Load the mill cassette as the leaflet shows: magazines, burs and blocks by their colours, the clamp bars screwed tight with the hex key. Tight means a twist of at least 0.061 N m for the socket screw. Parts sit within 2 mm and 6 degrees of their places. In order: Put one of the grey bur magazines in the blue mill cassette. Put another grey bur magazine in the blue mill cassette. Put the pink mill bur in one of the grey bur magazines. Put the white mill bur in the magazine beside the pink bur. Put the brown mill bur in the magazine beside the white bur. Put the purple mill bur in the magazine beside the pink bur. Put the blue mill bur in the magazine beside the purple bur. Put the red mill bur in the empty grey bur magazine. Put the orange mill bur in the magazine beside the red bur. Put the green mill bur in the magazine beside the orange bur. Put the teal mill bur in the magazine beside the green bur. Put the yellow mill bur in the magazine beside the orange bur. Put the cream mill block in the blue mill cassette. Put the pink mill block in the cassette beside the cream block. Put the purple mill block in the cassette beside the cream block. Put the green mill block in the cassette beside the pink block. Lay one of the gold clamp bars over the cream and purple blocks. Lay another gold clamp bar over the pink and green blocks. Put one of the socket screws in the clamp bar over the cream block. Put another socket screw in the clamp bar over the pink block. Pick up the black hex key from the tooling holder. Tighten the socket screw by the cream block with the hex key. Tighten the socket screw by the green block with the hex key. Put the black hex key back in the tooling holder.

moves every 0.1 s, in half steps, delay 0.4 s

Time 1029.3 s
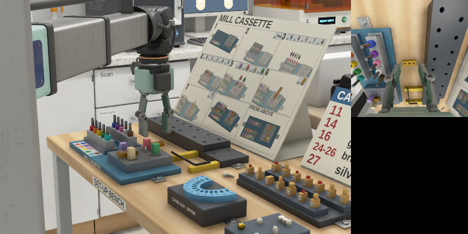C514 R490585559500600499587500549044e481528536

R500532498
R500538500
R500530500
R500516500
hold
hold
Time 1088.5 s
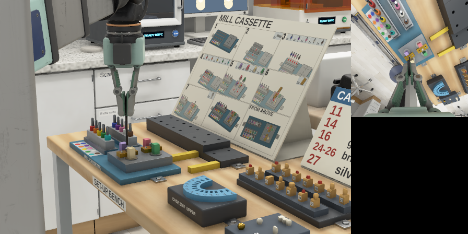C514 R478564520500600501598500519003e469511496

R500500500500354500500
R500500498500354500500
R500502498500362500500
R500508498500400500500
R500512500500456500500
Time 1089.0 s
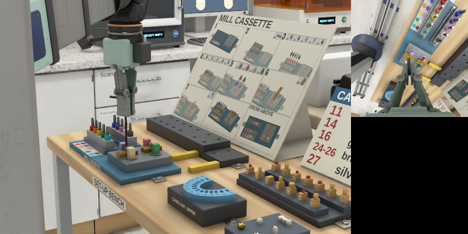C514 R478564520499600500538500593003e470511497

R500512500500532500500
R500506500500592500500
R500506500500632500500
R500506502500648500500
R500506502500652500500
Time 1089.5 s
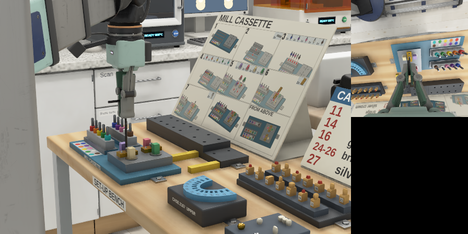C514 R478565520499600499457500590003e470512497

R500506502500654500500
R500504502500654500500
R500504500500654500500
R500504500500652500500
R500504500500652500500
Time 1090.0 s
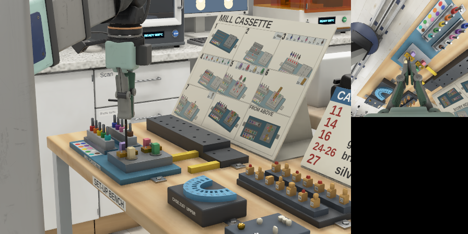C514 R478565520499600501549500587003e470512496

R500504500500654500500
R500504500500654500500
R500504500500654502500
R500504500500654502500
R500504500500654502500
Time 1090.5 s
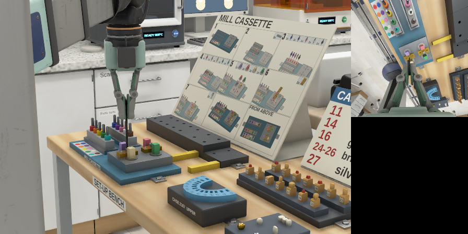C514 R478565520500600501600500494003e469512496

R500504500500654500500
R500504500500654500500
R500504500500654500500
R500504500500654500500
R500504500500652500500
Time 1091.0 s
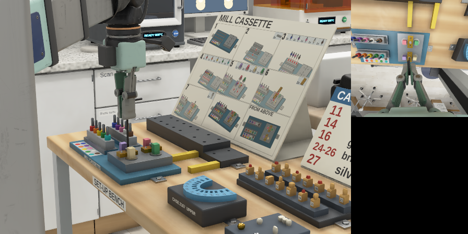C514 R478565520501600501548500412003e469512496

R500504500500652500500
R500504500500654500500
R500504500500654500500
R500504500500646500500
R500504500500604500500
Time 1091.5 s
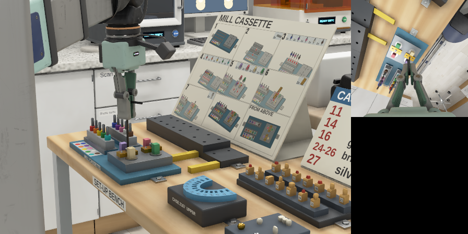C514 R478565520501600499442500419003e469512497

R500504500500556500500
hold
hold
hold
hold
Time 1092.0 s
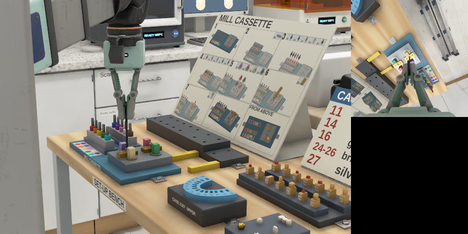C514 R478566520500600499401500513003e469512497

R500496500500486500500
R500490500500466500500
R500488500500426500500
R500492500500390500500
R500498502500366500500
R500500502500356500500
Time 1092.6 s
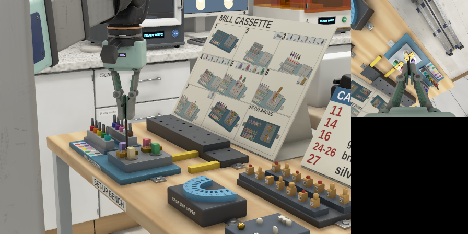C514 R478565520500600499401500513003e469512497

R500500500500354500500
R500500500500352500500
R500500500500352500500
R500500500500352500500
R500500500500354500500
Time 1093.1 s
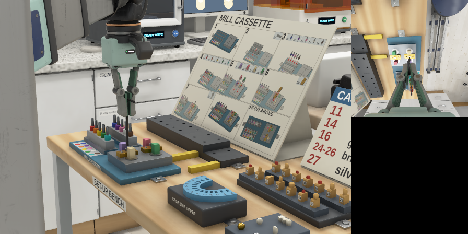C514 R478564520501600499425500434003e469511497

R500500500500354500500
R500500502500354500500
R500500502500352500500
R500500502500352500500
R500500500500352500500
